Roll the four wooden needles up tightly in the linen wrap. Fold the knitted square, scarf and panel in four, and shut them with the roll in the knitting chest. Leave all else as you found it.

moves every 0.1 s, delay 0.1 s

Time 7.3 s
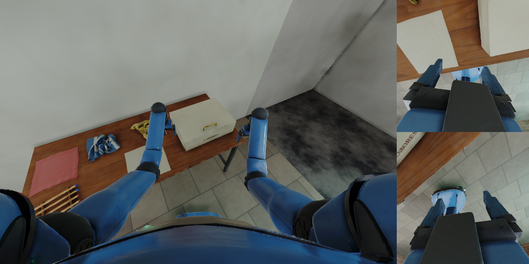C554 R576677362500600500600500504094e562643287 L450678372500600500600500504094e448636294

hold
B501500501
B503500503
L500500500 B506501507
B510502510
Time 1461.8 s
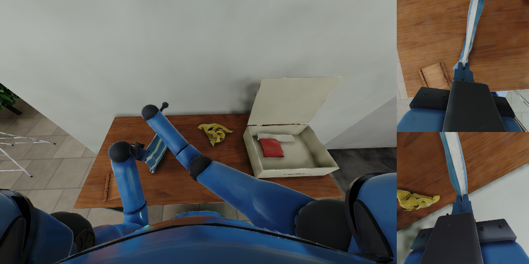C554 R448656374495590544405482525004e506623293 L433656327495590543595517475004e446654240

R515511495498500501500 L514510495498500501500
R514512496498500501500 L514512495498499501500
R514512496498500501500 L514512495498499501500
R514512496498500501500 L513512495498500501500
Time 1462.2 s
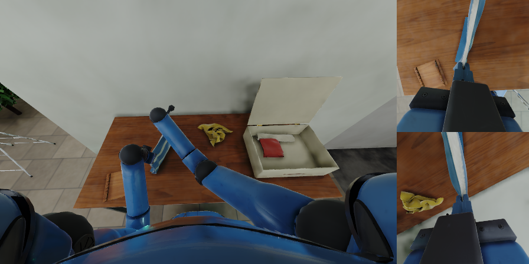C554 R454660372494591541405482525004e510627292 L439660325493591541595518475004e447654237

R514512496498500501500 L513512495497500501500
R513513495498500501500 L514512495497500501500
R513513496498500502500 L514512495498500501500
R514513496498499502500 L513512496498500501500
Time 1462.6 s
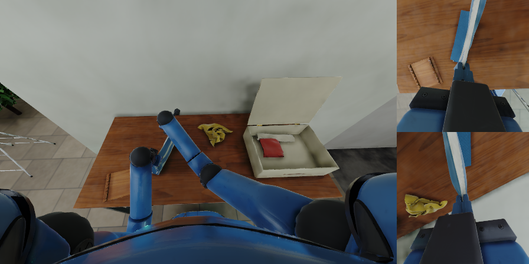C554 R460667370492592537405481525004e516633289 L445667323492593537595518475004e446654233

R514512496498499501500 L513512496498500501500
R513512495498500501500 L513512495498500501500
R513512495498500501500 L513512495497500501500
R513513496497500501500 L514512495497500501500
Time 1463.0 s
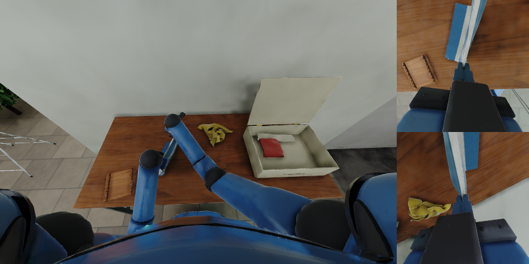C554 R466672368490593534405481525004e521636287 L451672321490594534595519475004e445654231

R513512496497500501500 L514513496498500502500
R513513496497500501500 L513513496498500502500
R513513496498500502500 L513512495498500501500
R513513495498500502500 L513512496498500501500
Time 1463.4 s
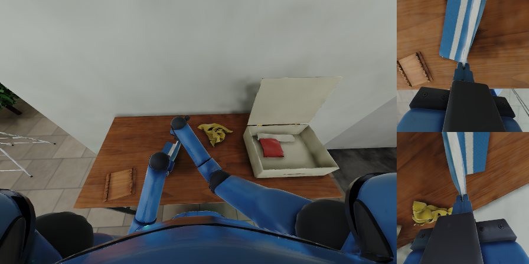C554 R472678367489595530405480526004e525639285 L457678319488595530595520475004e444654231

R513512495498500501500 L513513496497500501500
R513512496497500501500 L513513496497500501500
R513513496497500501500 L512513496498500501500
R513513496497500501500 L512513496498500501500
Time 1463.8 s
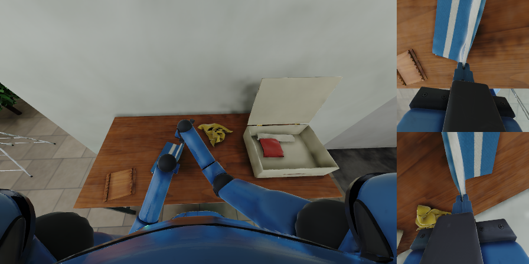C554 R478684365487595527406480526004e529642283 L463684318486595527594521474004e444654232

R512513495498500501500 L512512495497500501500
R513513496498500501500 L513512495497500501500
R513513496498500502500 L513513495497500501500
R512513496497500502500 L513514496
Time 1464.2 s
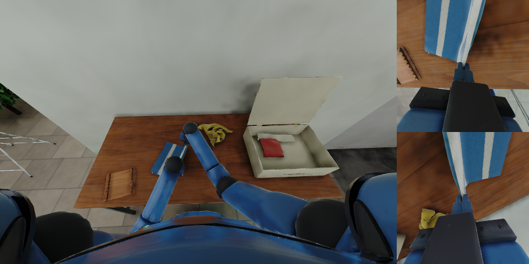C554 R483690363485596523406479527004e533644281 L468690316485596523594521474004e444654233

R512513496497500501500 L513513496498500501500
R512514496497500501500 L512513496497500501500
R513514496498500501500 L512513496497501501500
R512513496498500501500 L512514496497501501500
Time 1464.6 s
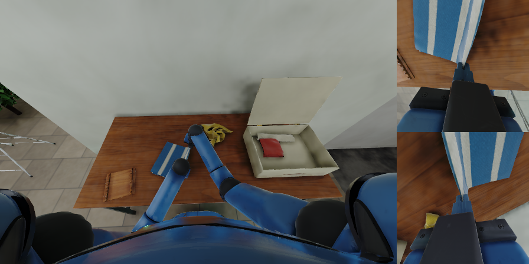C554 R488695362484597519406479527004e535645280 L473695314483597519594521474004e444654235

R512513496497500501500 L512514496497500501500
R513514496497500501500 L512513496
R512514496498500501500 L512513496498500501500
R511514495498500501500 L512514496497500501500
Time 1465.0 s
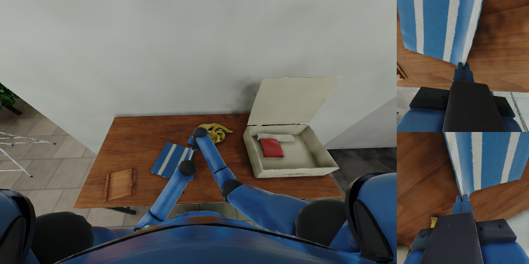C554 R494702360482597515406479528004e539646278 L479702312482597516594522473004e446654238

R512513496497500501500 L512513496497500501500
R512513496497500502500 L512513497497500501500
R512514496497500502500 L512514497497500501500
R512515495497500501500 L512514496497501501500
